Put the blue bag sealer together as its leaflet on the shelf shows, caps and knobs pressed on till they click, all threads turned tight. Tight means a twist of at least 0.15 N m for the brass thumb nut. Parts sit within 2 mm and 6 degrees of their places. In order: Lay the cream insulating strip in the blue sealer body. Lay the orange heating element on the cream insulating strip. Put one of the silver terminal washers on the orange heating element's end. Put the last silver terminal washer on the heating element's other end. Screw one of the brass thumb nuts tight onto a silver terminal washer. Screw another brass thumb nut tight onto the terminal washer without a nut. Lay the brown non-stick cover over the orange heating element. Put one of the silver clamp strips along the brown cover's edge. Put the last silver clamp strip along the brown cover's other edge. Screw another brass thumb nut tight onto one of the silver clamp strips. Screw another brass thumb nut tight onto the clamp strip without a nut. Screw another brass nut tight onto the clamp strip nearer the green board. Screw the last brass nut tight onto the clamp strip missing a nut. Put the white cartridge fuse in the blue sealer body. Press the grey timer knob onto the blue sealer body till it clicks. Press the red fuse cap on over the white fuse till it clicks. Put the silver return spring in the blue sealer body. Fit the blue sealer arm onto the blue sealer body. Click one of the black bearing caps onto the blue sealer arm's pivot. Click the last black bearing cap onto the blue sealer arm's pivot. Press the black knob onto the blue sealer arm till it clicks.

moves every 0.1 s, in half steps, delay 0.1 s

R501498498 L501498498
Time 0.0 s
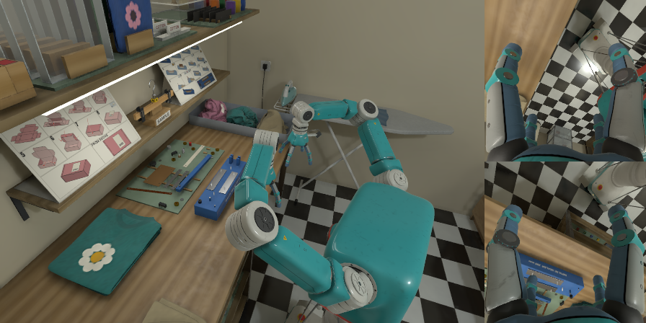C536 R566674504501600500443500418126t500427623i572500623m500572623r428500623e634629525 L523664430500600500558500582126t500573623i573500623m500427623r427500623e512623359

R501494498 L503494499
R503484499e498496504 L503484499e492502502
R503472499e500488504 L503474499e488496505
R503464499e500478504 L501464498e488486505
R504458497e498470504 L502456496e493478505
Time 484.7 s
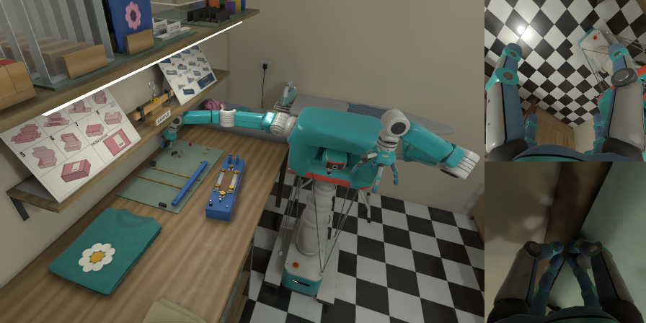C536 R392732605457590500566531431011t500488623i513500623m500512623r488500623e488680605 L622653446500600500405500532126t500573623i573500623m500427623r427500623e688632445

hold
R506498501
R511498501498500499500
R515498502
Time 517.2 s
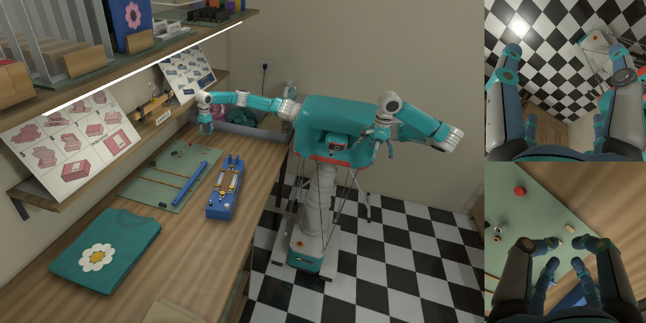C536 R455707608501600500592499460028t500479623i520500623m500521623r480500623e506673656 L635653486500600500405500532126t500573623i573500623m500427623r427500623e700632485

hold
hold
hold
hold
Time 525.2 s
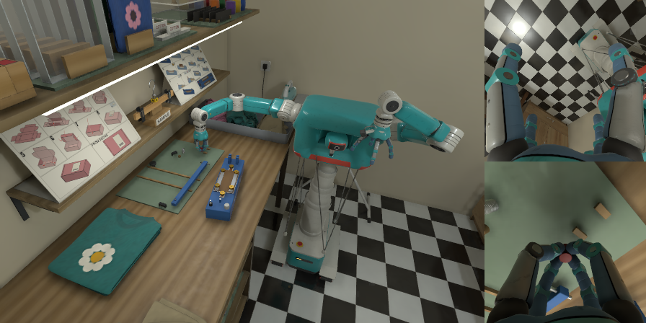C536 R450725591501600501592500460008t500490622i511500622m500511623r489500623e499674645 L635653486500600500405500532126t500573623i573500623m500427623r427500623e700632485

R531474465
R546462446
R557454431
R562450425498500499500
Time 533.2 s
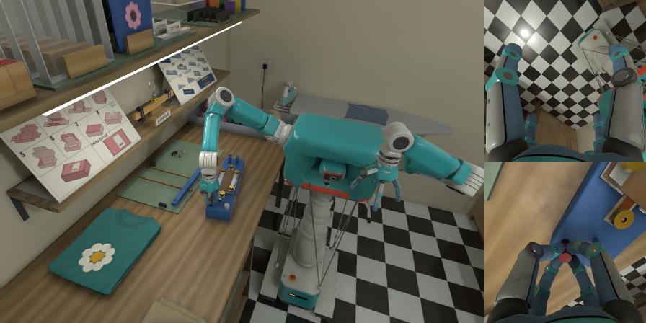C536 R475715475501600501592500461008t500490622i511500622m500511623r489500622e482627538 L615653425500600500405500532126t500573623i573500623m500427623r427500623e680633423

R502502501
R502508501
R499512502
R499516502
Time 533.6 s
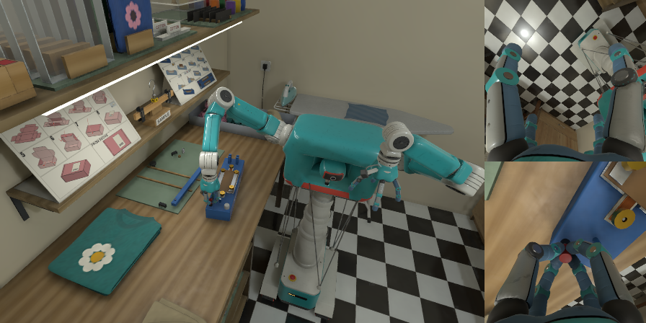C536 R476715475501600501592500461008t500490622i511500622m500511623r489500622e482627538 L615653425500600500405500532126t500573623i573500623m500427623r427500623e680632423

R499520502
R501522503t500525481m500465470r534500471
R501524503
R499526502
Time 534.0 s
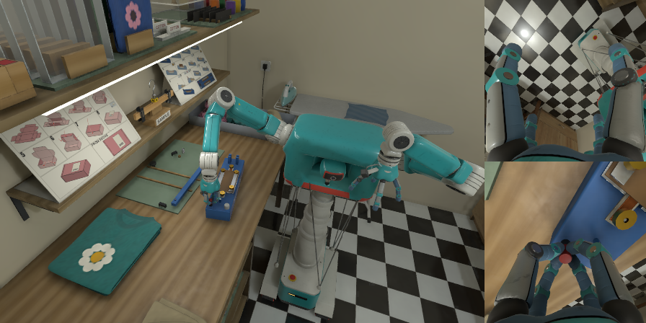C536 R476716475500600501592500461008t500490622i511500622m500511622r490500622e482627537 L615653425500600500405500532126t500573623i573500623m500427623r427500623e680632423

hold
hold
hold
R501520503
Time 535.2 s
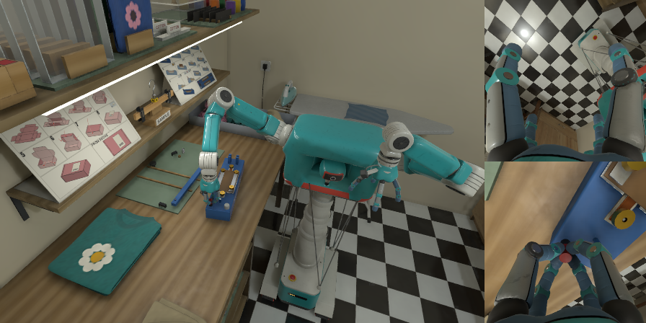C536 R475715475501600501592500461008t500490622i511500622m500511623r489500622e482627538 L615653424500600500405500532126t500573623i573500623m500427623r427500623e680632423

hold
hold
hold
Rt500514492i481500488m500479487r520500487
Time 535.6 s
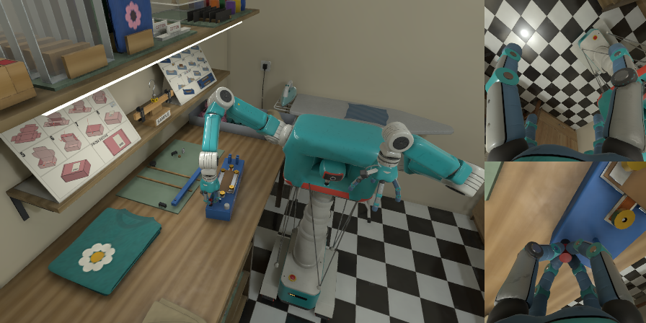C536 R475715475501600501592500461008t500490622i511500622m500511623r489500622e482626538 L614653424500600500405500532126t500573623i573500623m500427623r427500623e680632423

Rt500501500i499500500m500499500r501500500
Rt500499500i501500500m500501500r499500500
Rt500498500i502500500m500502500r498500500
Rt500497499i503500499m500503499r497500499
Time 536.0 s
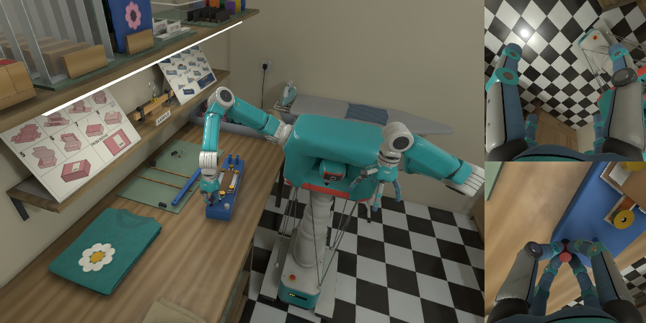C536 R475715475501600501592500461012t500488623i513500623m500513624r487500623e482626538 L614653424500600500405500532126t500573623i573500623m500427623r427500623e680632423

Rt500495499i505500499m500505499r495500499
Rt500495500i505500500r495500500
hold
R500498500i502500501
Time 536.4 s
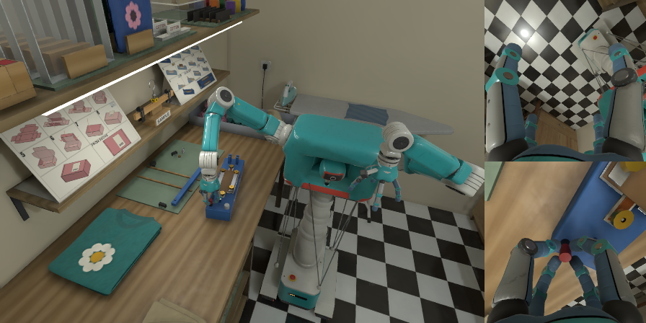C536 R475715475501600501592500461020t500483622i517500622m500517623r483500622e482626538 L614653425500600500405500532126t500573623i573500623m500427623r427500623e680632423

hold
hold
hold
hold
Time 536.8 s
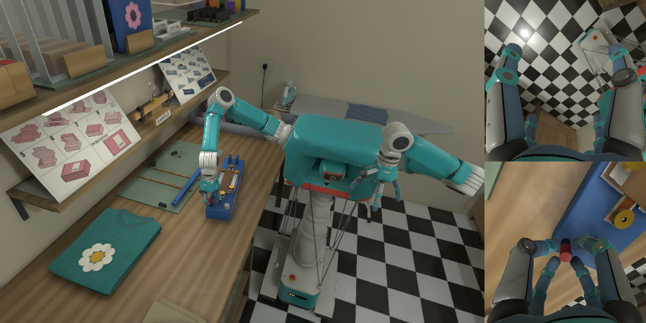C536 R475715475501600501592500461023t500482623i519500623m500519623r481500623e482626538 L614653425500600500405500532126t500573623i573500623m500427623r427500623e680632423

hold
R501498503
hold
R501498503
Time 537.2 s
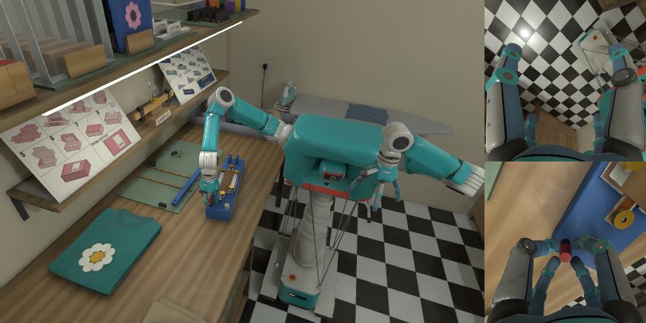C536 R475715475501600501592500461023t500482623i519500623m500519623r481500623e482626538 L614653425500600500405500532126t500573623i573500623m500427623r427500623e680632423

hold
hold
R502490501t500498500i502500500m500502500r498500500
R502482501
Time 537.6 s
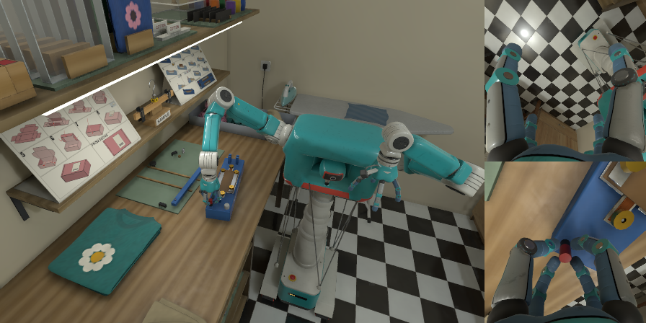C536 R475715476501600501592500461023t500482623i519500623m500519623r481500623e482626538 L614653425500600500405500532126t500573623i573500623m500427623r427500623e680632423

R501476503
R499470506
R489468524
R478470545
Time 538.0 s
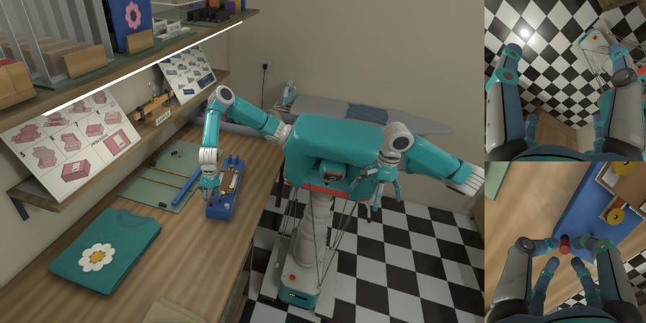C536 R475710476501600501592500461027t500480623i520500623m500520623r480500623e482626541 L614653424500600500405500532126t500573623i573500623m500427623r427500623e680632423

R469480560
R467492568
R466500570e459652591
R460502581501502498500e481650581
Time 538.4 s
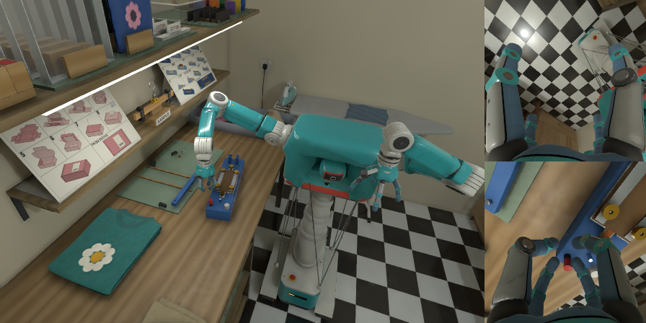C536 R469706489501600500592499461027t500480623i521500623m500521623r479500623e475640559 L615653425500600500405500532126t500573623i573500623m500427623r427500623e680632423

R452498595
R451496596502502501500e519580570
R451498596e527534567 Le500500500
R452498595e531502568 Le502500501
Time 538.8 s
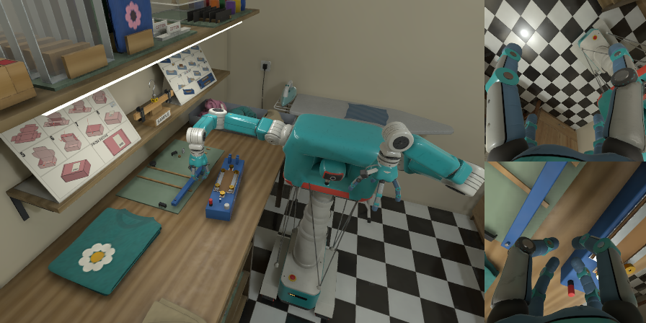C536 R458706509502600500592499460027t500480623i521500623m500521623r479500623e475667575 L614653425500600500405500532126t500573623i573500623m500427623r427500623e680632423

R453496593e532494561 Le500500500
R453494593e531506551
R453496593e528518545
R453498593e525520537
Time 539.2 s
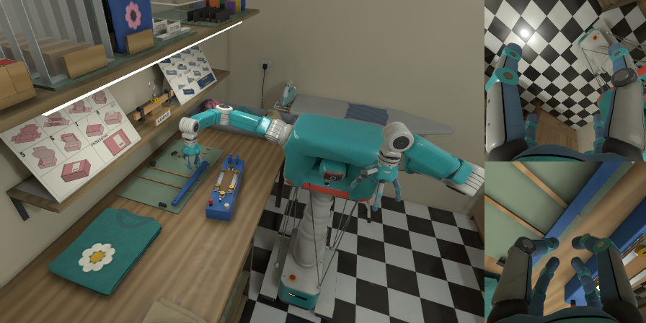C536 R449706526502600500592499460027t500480623i521500623m500521623r479500623e482669589 L615653425500600500405500532126t500573623i573500623m500427623r427500623e680632423

R456498588502502501500e522512530
R463498575
R471498561
R479496543
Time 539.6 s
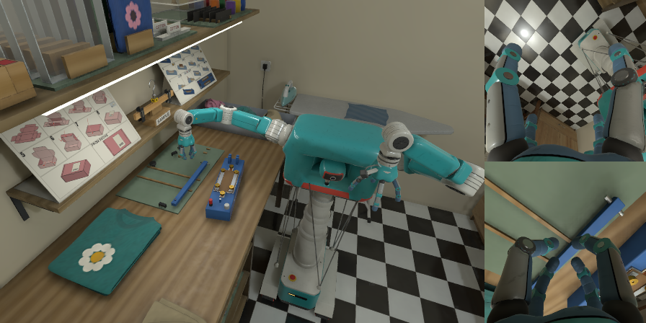C536 R439706547502600500591499460027t500480623i521500623m500521623r479500623e487672596 L615653425500600500405500532126t500573623i573500623m500427623r427500623e680632423

R488498525
R494498511
hold
hold
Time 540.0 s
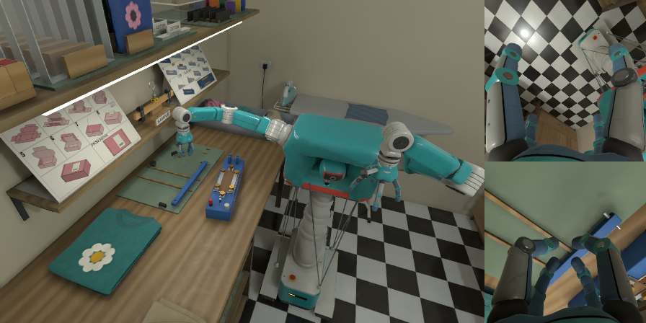C536 R436706551502600501591499460027t500480623i521500623m500521623r479500623e488672598 L614653425500600500405500532126t500573623i573500623m500427623r427500623e680632423

hold
hold
hold
R501498498
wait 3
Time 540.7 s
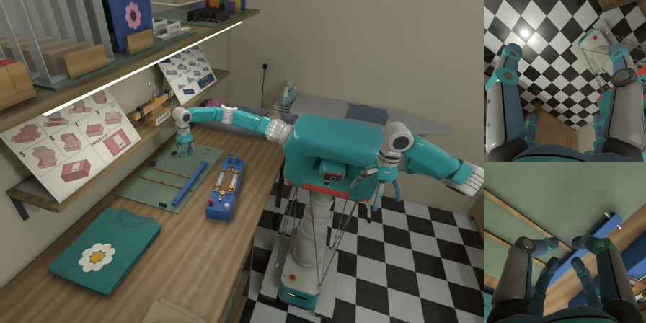C536 R436706551501600501591499460027t500480623i521500623m500521623r479500623e488672597 L614653425500600500405500532126t500573623i573500623m500427623r427500623e680632423

B498500500
B488500500
B473500501
R502496508 B460500501
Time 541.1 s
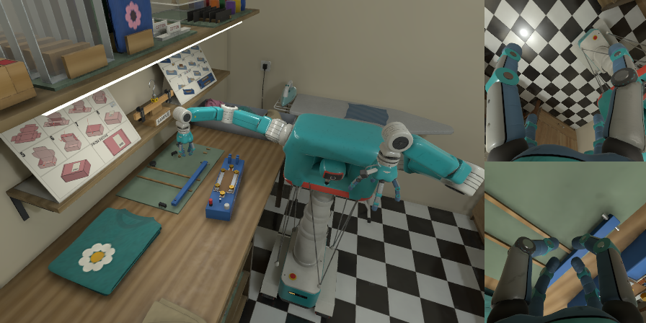C536 R437706554502600501592499460027t500480623i521500623m500521623r479500623e489672600 L615654427500600501405500532126t500573623i573500623m500427623r427500623e681632425

B451500502
B446500502
B447500502
B453500503
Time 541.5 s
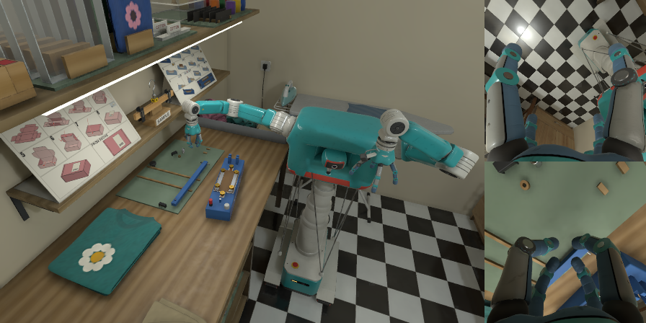C536 R444706575501600501591499460027t500480623i521500623m500521623r479500623e495672619 L623653449500600500405500532126t500573623i573500623m500427623r427500623e687632445

B464500503
B478500502
hold
hold
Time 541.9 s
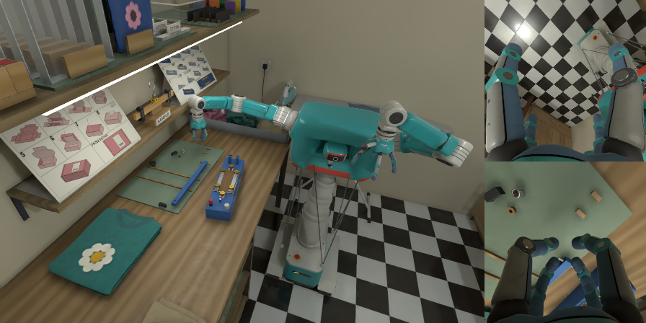C536 R449706587501600500592499460027t500480623i521500623m500521623r479500623e500672633 L628653462500600500405500532126t500573623i573500623m500427623r427500623e692632460

hold
hold
hold
hold
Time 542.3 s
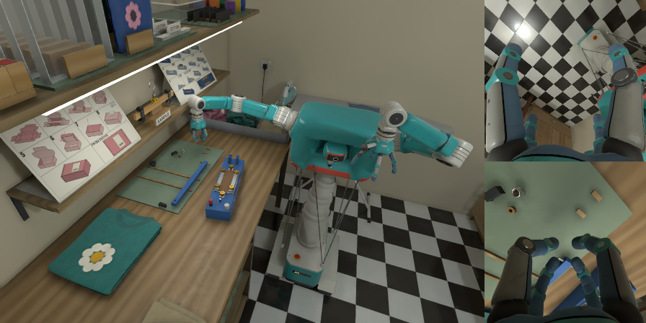C536 R448706587501600501592499460027t500480623i521500623m500521623r479500623e500672633 L628653462500600500405500532126t500573623i573500623m500427623r427500623e693632460

hold
hold
hold
R494516503
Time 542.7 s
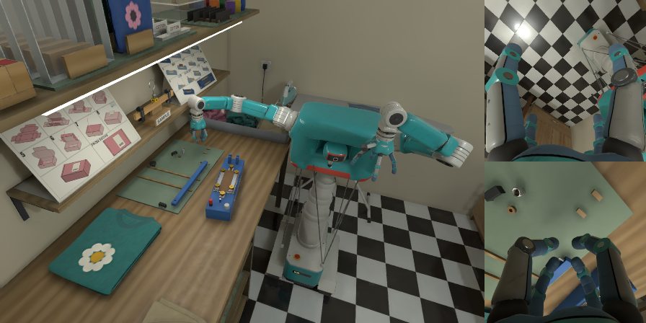C536 R448706587501600501592499460027t500480623i521500623m500521623r479500623e500672633 L627653461500600500405500532126t500573623i573500623m500427623r427500623e693632460

R484534507
R469540515502500508500
R454536520505500519500
R446522523509500525500
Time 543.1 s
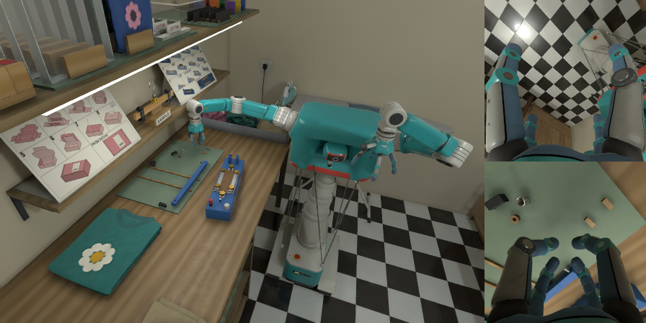C536 R443713589497600502592503460027t500480623i521500623m500521623r479500623e500673633 L627653461500600500405500532126t500573623i573500623m500427623r427500623e693632460

R444506522510500531500
R444500522511500534500
R449498522511500534500
R455498519510500528500
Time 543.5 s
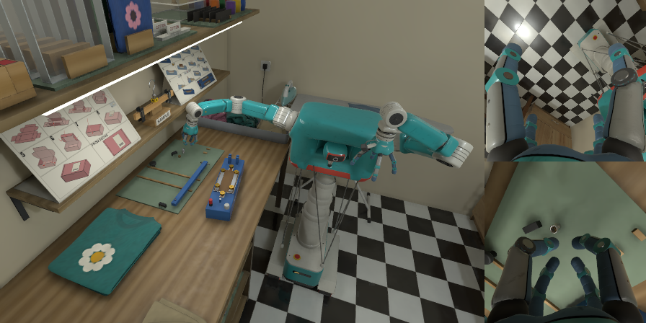C536 R430715593474596510588527461027t500480623i521500623m500521623r479500623e500673633 L627653461500600500405500532126t500573623i573500623m500427623r427500623e693632460

R464498516508500523500e504514502
R474498511505500516500e501522498
R483498506503500511500e503520499
hold
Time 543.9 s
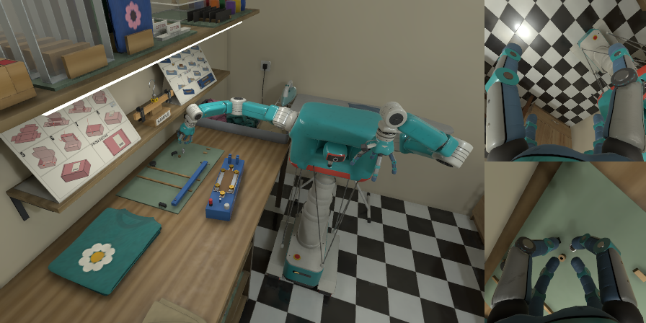C536 R423715596461591514583542463027t500480623i521500623m500521623r479500623e501676634 L627653461500600500405500532126t500573623i573500623m500427623r427500623e693633460

hold
hold
hold
hold
R500498504
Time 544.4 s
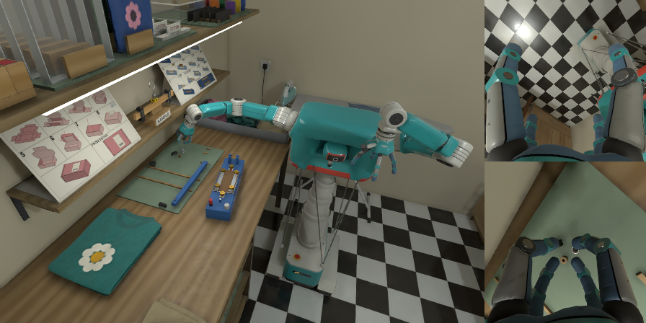C536 R422715597459590515582544463027t500480623i521500623m500521623r479500623e501677634 L627653461500600500405500532126t500573623i573500623m500427623r427500623e693632460

hold
R501498503
hold
hold
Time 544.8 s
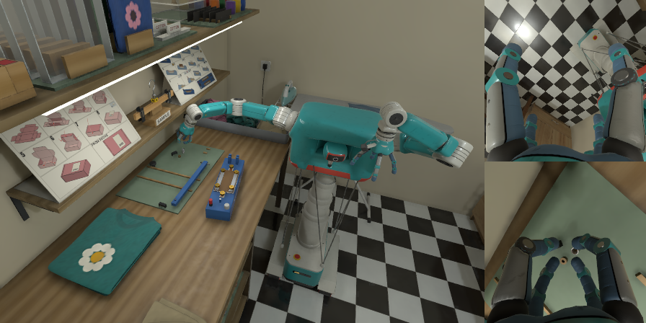C536 R422715597459590515582544463027t500480623i521500623m500521623r479500623e501677634 L627653461500600500405500532126t500573623i573500623m500427623r427500623e693632460

R501500498501500503500t500502500i497500500m500497500r503500500
R502504496t500507497i489500495m500489495r511500495
R504510497t500502500i497500500m500498500r503500500
R504514493499498497500t500509496i486500494m500487494r513500494
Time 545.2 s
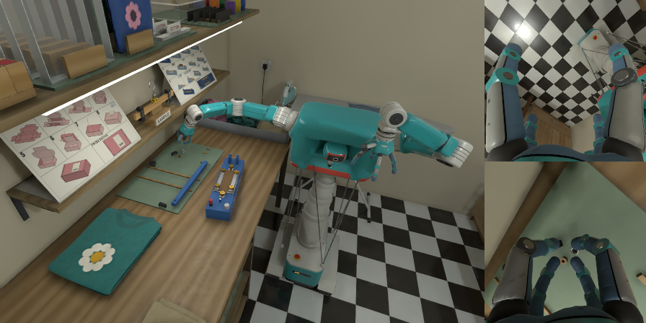C536 R422716597458589515581545463022t500482622i518500622m500517622r482500622e501677634 L627653461500600500405500532126t500573623i573500623m500427623r427500623e693632460

R503516490498498495500t500498502i503500503m500503503r497500503
R503518490496498491500t500506498i491500496m500491496r509500496
R503534495494500483500t500495502i507500503m500507503r493500503
R499546497491500475500i506500502
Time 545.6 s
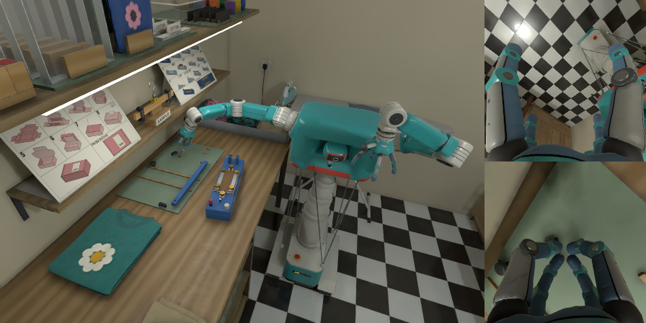C536 R423720595461591514584541464013t500486622i512500621m500512621r488500621e500678633 L627653461500600500405500532126t500573623i573500623m500427623r427500623e693632460

R498538499491500475500t500495502
R500522500492500477500
R501510503494500478500
R499506502493500480500
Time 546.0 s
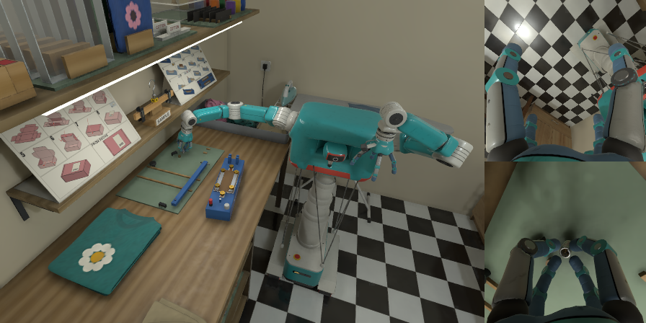C536 R423728594479597508589523462021t500482623i517500623m500517623r483500623e497680628 L627653461500600500405500532126t500573623i573500623m500427623r427500623e693632460

R497502501494500485500
R500500500497500489500
R502498501498500495500
hold
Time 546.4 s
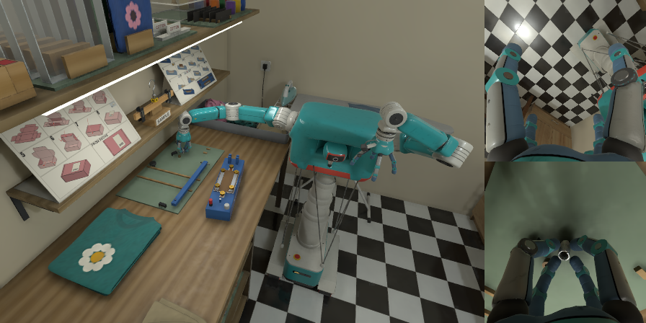C536 R423730594491599504591510461022t500482623i517500623m500518623r483500623e494680623 L627653461500600500405500532126t500573623i573500623m500427623r427500623e693632460

hold
R497502501498500492500
R496506500496500486500
R496506498496500486500
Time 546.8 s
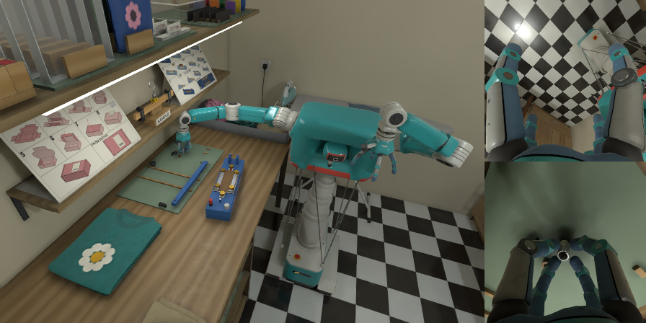C536 R423730594494600503592507461022t500482623i517500623m500518623r483500623e493679622 L627653461500600500405500532126t500573623i573500623m500427623r427500623e693632460

R498504499497500489500
hold
hold
hold
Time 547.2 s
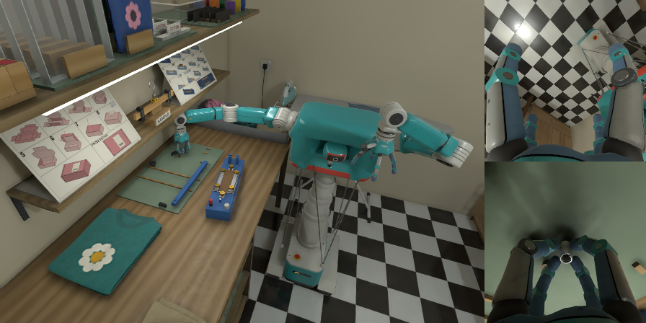C536 R422731594501600501592499461022t500482623i517500623m500518623r483500623e490679617 L627653461500600500405500532126t500573623i573500623m500427623r427500623e693632460

Rt500505500i495500500m500496500r504500500
hold
Rt500505500i495500500r504500500
Rt500499500i499500500m500496500r505500500
